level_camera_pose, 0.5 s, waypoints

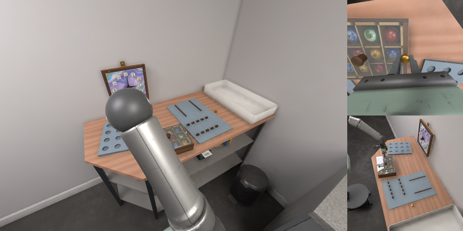R -146 615 533, 0 100 0, -89 0 -45, 24. Camera 703, 0 62 78, 100 0 0
R463654383500600500411500455024

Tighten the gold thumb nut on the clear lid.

R464654383500600500411500454036
